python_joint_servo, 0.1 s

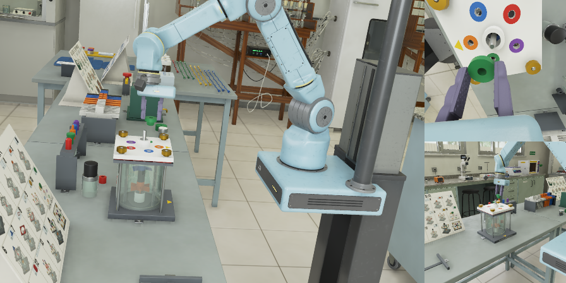R joints -23 33 -25 96 11 66 61, 583 90 1052, 1 18 -98, 100 -6 0, 32. Torso joints 566. Base. Camera 664 1474 1421, -19 -94 -29, -98 16 12
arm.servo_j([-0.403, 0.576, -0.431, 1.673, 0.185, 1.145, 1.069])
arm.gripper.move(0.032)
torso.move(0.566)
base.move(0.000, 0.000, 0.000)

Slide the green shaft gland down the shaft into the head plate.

arm.servo_j([-0.407, 0.591, -0.429, 1.653, 0.186, 1.151, 1.078])
arm.gripper.move(0.022)
